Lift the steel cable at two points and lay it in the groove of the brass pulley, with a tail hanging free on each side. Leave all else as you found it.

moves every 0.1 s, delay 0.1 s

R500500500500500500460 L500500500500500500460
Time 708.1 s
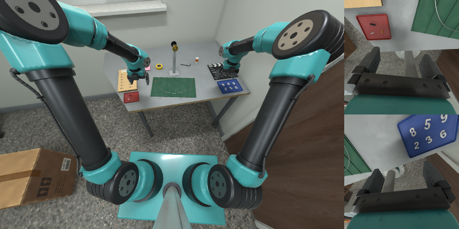C561 R593648405500600499600500495094 L446641385500600500600500494094

R493502499500495500460 L503502502500505500460
R481504499501487501460 L509506504501513499460
R469507498501478502460 L515510507501522498460
R461509497502471502460 L519512509501529498460
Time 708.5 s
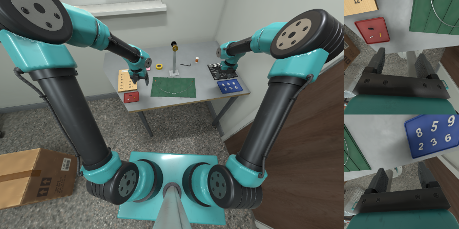C561 R587649404499600500600501508068 L449643386501600501598499481068

R457511497502468502460 L521513510502532498460
R456510497502467502467 L522514510502532497467
R457511497502467502500 L521515510502532497500
R457511497502466502500 L521515510502533497500
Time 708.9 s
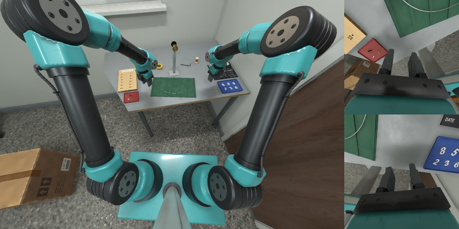C561 R569654403496600501584503553032 L458649391505600502579497438032

R457511496502467503500 L521515509502533498500
R457512497502467503500 L521515509502532498500
R457513497502467502500 L521517509502532497500
R456514496502467502500 L521518510502533497500
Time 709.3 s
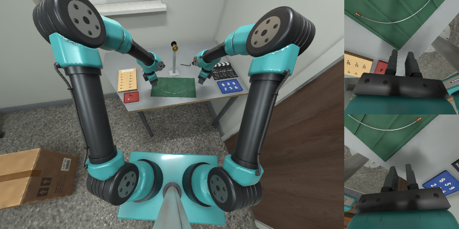C561 R550659402491600501547503588021 L467655395509600501540497408021

R456515496502468503500 L521520510502533498500
R456516496502467503500 L522522510501532498500
R459516496501470502500 L520522509501529498500
R466515497501475501500 L517520507502525498500
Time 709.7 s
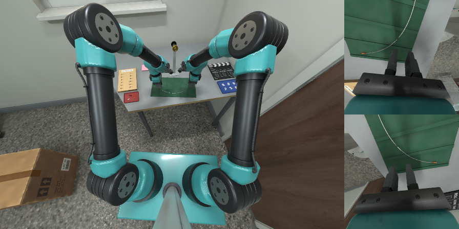C561 R531666400487599498500502600021 L477664399512599497492498400021

R477511498501483501500 L511515505501517498500
R487507499501490501500 L507509503501510499500
R494503500501496501500 L503503501501505500500
R497502500500498501500 L501501500500502500500
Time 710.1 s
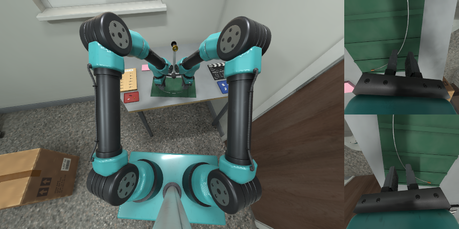C561 R522670399487599497478500598021 L481670401513599496470500405021

hold
hold
R500501500 L500501500
R500506499500500499500 L500505501
R500512499501499498500 L500509501500501501500
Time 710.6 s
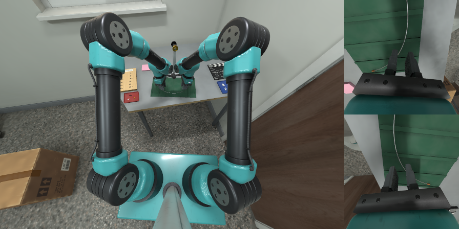C561 R522670399486599497477500597021 L481670401513599496469500405021

R500516499 L500512501501501502500
R500516499500499499500 L500514501
R499515500500499499500 L499514501
R499514500 L500513500500500501500
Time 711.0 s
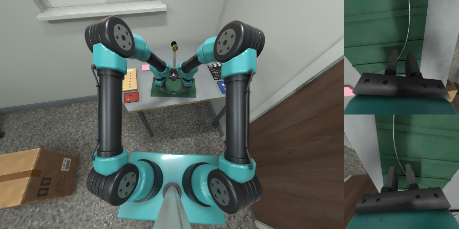C561 R522677399488599497475500597021 L481676401511599496468500405021

R500511500500500499500 L500511500
R500508500 L500508500
R500505500
hold
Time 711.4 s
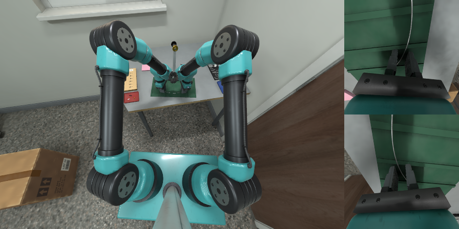C561 R522681399490599497475501597021 L481680401510599496468500405021

hold
R500502500500500499487 L500501500500500500486
hold
hold
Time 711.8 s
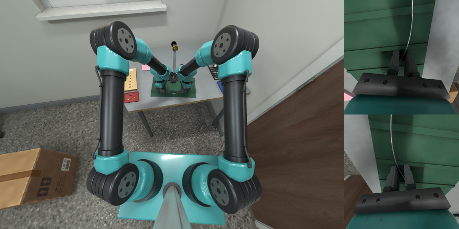C561 R521681399490599498475500597011 L481680402510599497468500405011

R501502499500500500497
hold
R501502499499500500506
hold
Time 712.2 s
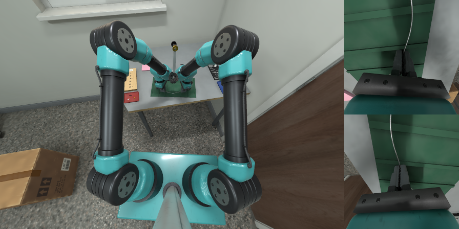C561 R522681399489599498475499597002 L481680401510599497468500405005

R500502500
hold
hold
R500502500500500499497 L500501500500500500497
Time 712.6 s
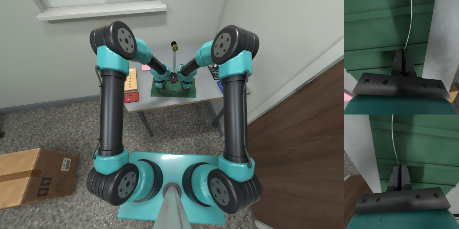C561 R522681399489599497475500597005 L481680401510599497468500405005

hold
hold
hold
R500497500 L500496500
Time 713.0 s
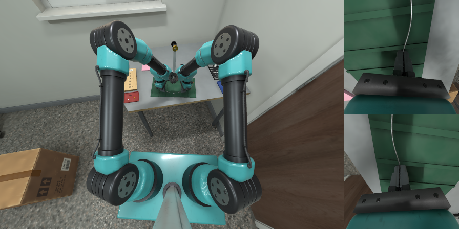C561 R522681399490599498475500597001 L481680401510599497468500405001

R500488500500500501500 L500487500
R500473501500500502500 L501472501500500499500
R500458502500501502500 L501458502500499497500
R500449504501501503500 L501450504501498497500
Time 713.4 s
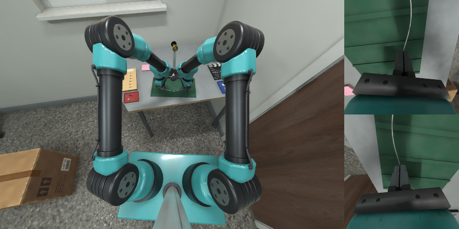C561 R522673399488599497475499597001 L481672401511599497468500405001

R501448507502501503500 L501449506502496498500
R503449512504501503500 L502449510504495498500
R503450517506502503500 L503450514506493498500
R504451521508503503500 L504451517508491498500
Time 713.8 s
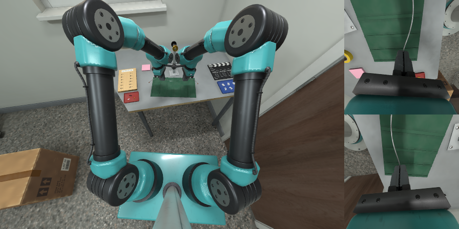C561 R523651403484599503477494597001 L481649405515599502474506404001

R504454525509503503500 L504455519510489498500
R505459528511504503500 L504459522512488498500
R505463530512504503500 L504463523512487499500
R505468530512504502500 L504468524512487499500
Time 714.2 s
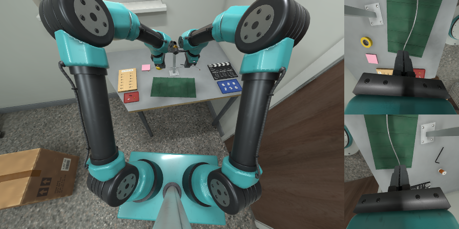C561 R524632414480596518483478596001 L483630413516597520491522403001

R505469532512504502500 L504469525513487499500
R504470535512504502500 L502470528513487499500
R503471540512504502500 L502472532512486500500
R502475542511504502500 L500476536511488500500
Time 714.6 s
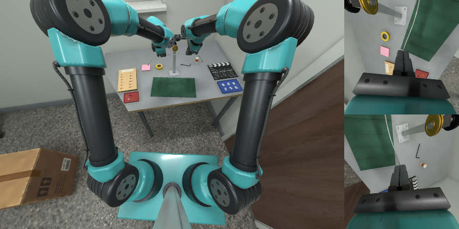C561 R526618429479591536489461592001 L484617425511591540511539409001

R501482541509503502500 L499483537509491500500
R499491537506502501500 L497490534506494499500
R499497527 L496497526503497500500
R499500517502500500500 L495501517
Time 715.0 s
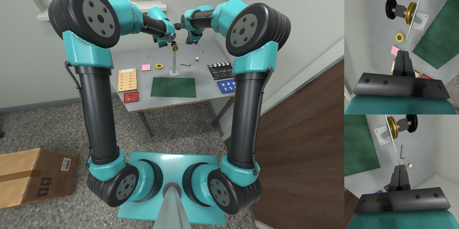C561 R526612446478586546493452587001 L484610440506586551522549415001

R500501509501500500500 L497502509
R500501504
L498501501
R501500500
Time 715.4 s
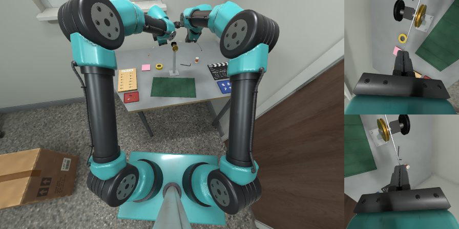C561 R526612449478586547493451587001 L484610443505586552522549416001

L498501500500500500500
hold
hold
hold
R501508501 L498507498
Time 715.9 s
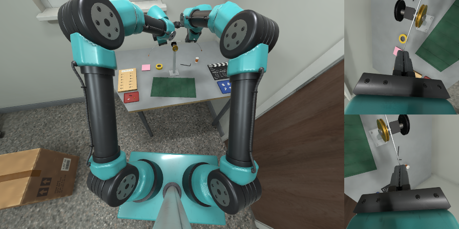C561 R526612449478586547493451587001 L483610444506585552522550416001

R501514501 L498512498
R501516500 L498515498
R501514499 L498514498
R501513500 L498513499
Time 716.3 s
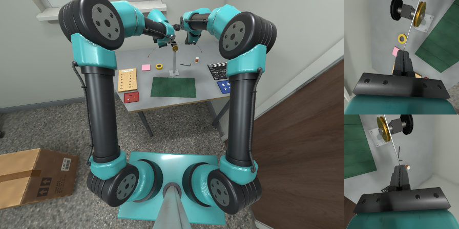C561 R525616450478585547493451587001 L483614443506585552522550416001

R502510500 L498510499
R501506501 L498506501
R501503502 L498503502
R501502503 L498502503
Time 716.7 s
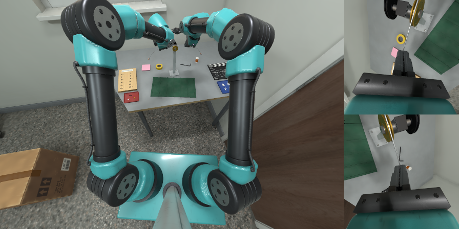C561 R525620450478585547493451587001 L483618443506585552522550416001

R501501503500500501500 L498501503500499500500
R500504501499500505500 L498504501501499495500
R501507499498500510500 L499507499501500490500
R500510498497500514500 L500510498502500486500
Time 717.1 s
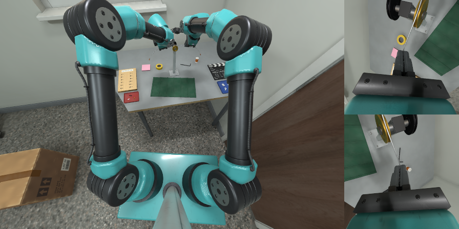C561 R525621451475585547495451587001 L483619444508585553524550417001

R499512497497500517500 L502512498503500483500
R497513497497500517500 L501513498503500483500
R498511498497500515500 L502511499502500486500
R498510498497499513500 L502510499502500487500
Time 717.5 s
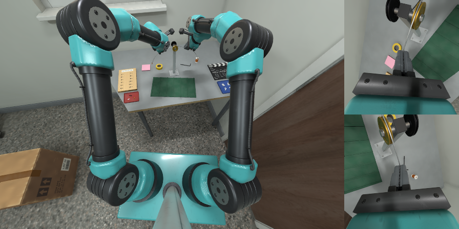C561 R524625450456579544506454589001 L484623444527578556535546418001

R498509499498499512500 L502510499502500488500
R497508499498500511500 L501509500501500489500
R498508499498500511500 L502508500501500490500
R498508499498500510500 L503508500501500490500
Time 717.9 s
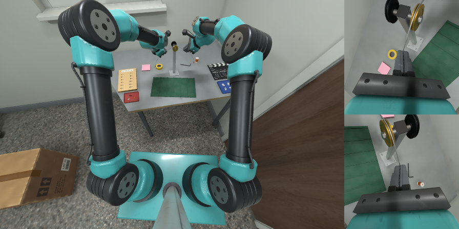C561 R522629450442571541514459590001 L486627444541571558543541420001

R498508499498500510500 L503508500501500490500
R499506499498500508500 L501506500501500493500
R500504499
L499502499500501499500
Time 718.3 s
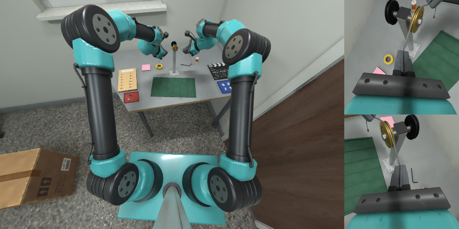C561 R521631450433563540520463591001 L487629444550563560549537421001

hold
hold
hold
hold
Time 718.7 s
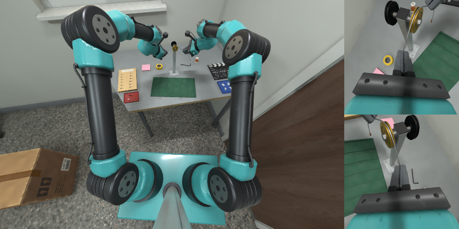C561 R521631450432562540520464591001 L487629444551562560549536421001

R500500500500500500500 L500500500500500500500
hold
hold
hold
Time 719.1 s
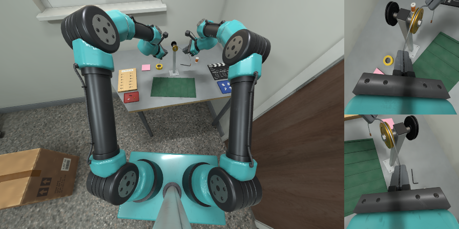C561 R521631450432562540520463591001 L488629444551562560549536421001

R500501500500500500521 L500501500500500500521
hold
hold
hold
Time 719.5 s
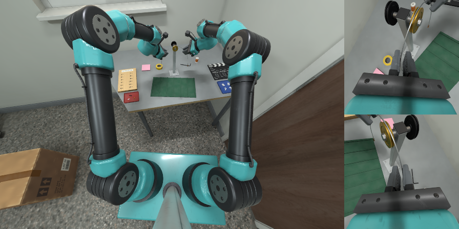C561 R521631450432562540520463591015 L488629444551562560549536421016

hold
hold
hold
hold
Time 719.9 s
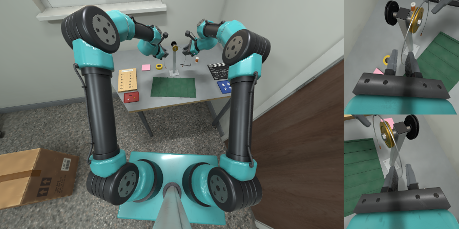C561 R521631450432562540520463591022 L488629444551562560549536421022

hold
hold
hold
R508494495499500499528 L493494493499500501528
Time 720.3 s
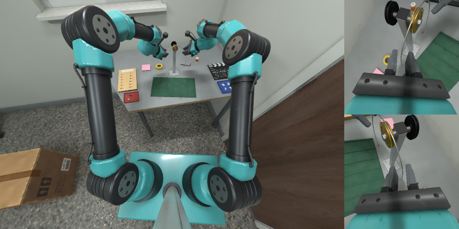C561 R521631450432562540520463591022 L488629444551562560549536421022

R518487489 L486487484
R527479479 L482478472
R531477471 L481476463
R528476469 L484476461
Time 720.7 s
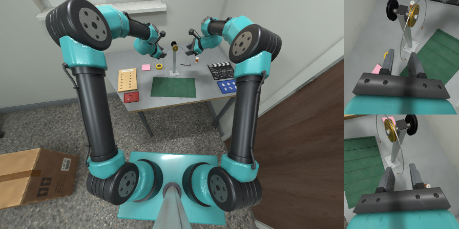C561 R528626445433563539520464591042 L483624437550563559548536420040

R523481471 L487481465500500500500
R517487479 L492487475
R510492487 L495493484
R504497494 L498498493
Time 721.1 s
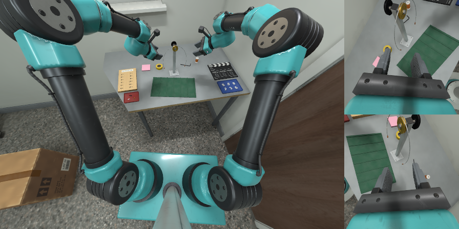C561 R538618433433563540520464591050 L477615423550562560549537421050

hold
hold
hold
hold
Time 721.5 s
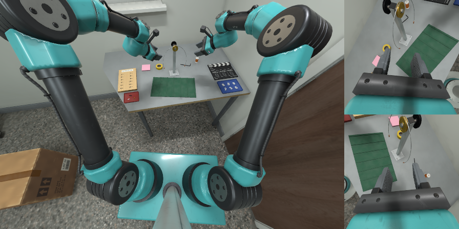C561 R539617431433563539520464591050 L476615421551563559548536420050

hold
hold
hold
hold
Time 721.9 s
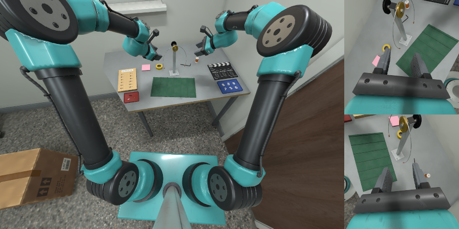C561 R539617431433563539520464591050 L476615421551563559548536420050

hold
hold
hold
hold
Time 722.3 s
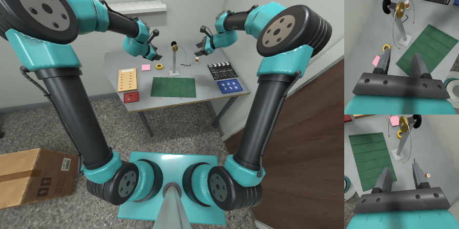C561 R539617431433563539520464591050 L476615421551563559548536420050

done
